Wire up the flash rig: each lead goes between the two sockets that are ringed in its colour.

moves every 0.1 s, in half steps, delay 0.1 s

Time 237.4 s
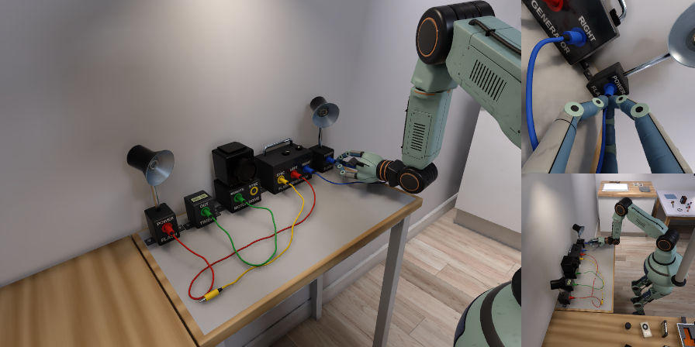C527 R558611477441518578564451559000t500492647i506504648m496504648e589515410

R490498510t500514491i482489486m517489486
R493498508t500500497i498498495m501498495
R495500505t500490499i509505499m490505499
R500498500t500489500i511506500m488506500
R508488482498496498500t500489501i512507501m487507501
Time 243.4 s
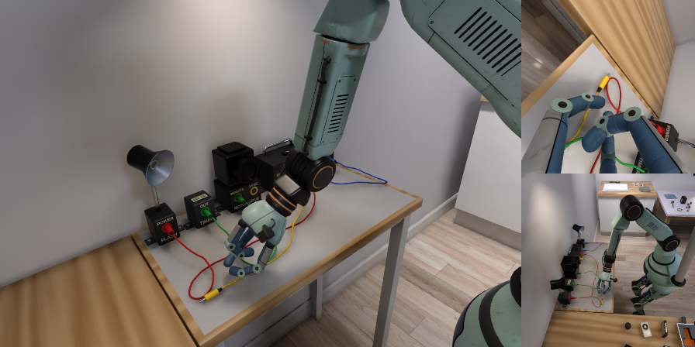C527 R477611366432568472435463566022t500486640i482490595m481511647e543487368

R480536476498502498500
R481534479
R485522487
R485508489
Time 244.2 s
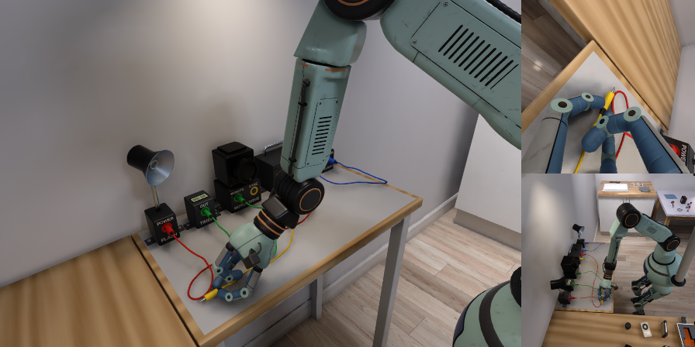C527 R471619359433568472435464567021t500486640i482490595m482512646e535492367

R493500495m494499502
Rm493499502
Rm493500503
Rm492500503
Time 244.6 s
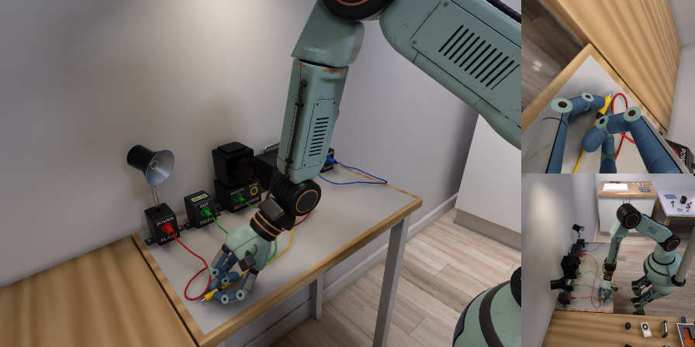C527 R469618358433568472435464567021t500486640i482490595m481511646e535492366

hold
R498500498500500500500m491501503
Rm491501502
R498500500m492502502
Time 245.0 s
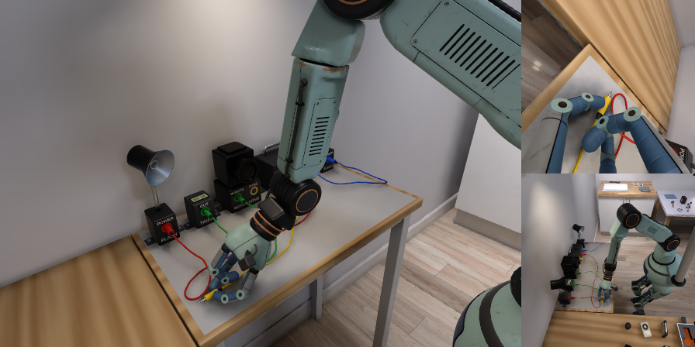C527 R469618358432568472435463567022t500486640i482490595m479511647e535492365

Rm493503501
R498506502m494504501
R500512500m496504500
R500512500m497503501
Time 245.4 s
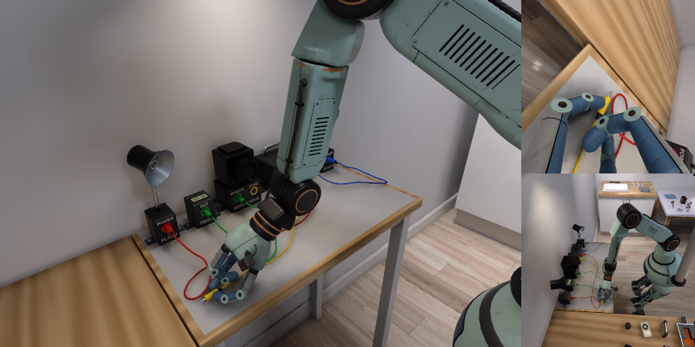C527 R469619358432568472435464567022t500486640i482490595m481513646e535493366

R498510500
Rm493498503
Rm491495504
Rm490491504
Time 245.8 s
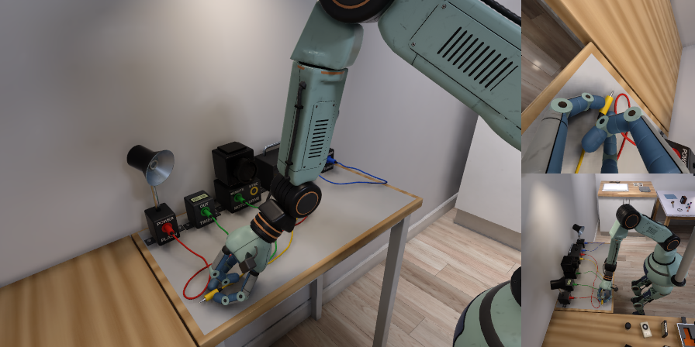C527 R469619358432568472435463567021t500486640i482490595m483514645e534493366

Rm487489503
Rm502485501
Rm512485494
Rm511486493
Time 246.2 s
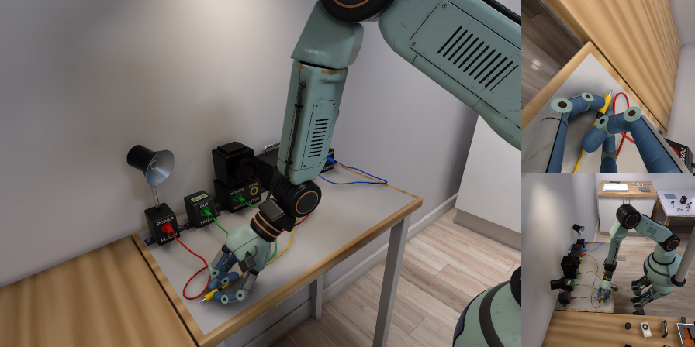C527 R469619358432568472436463567016t500486641i482490595m489507646e534493366

Rt500501498m507489493
Rt500504496m507489494
Rt500504496m507488494
Rt500506495m508488494
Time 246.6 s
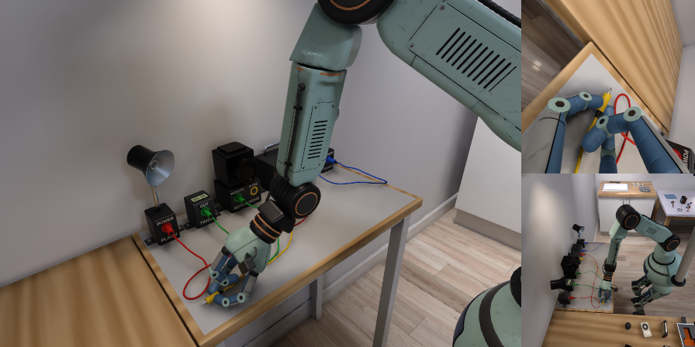C527 R469620358433568472435464567014t500483640i482490595m493504643e534494366

Rt500508494m508488493
Rt500511493m509487492
Rt500514492
hold
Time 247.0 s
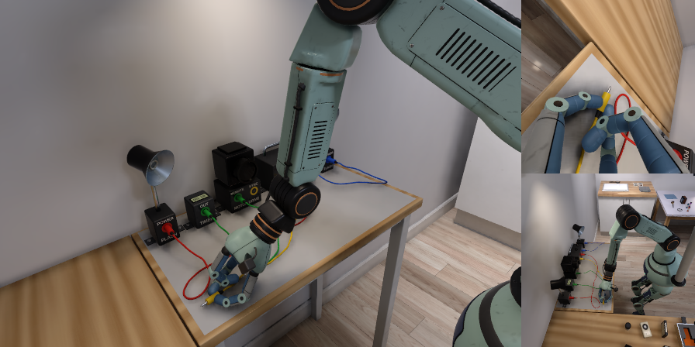C527 R469620358433568472435464567013t500483639i482490595m495504643e534494366

hold
R504478507500510502500
R510454516499524504500
R521446524497538505500
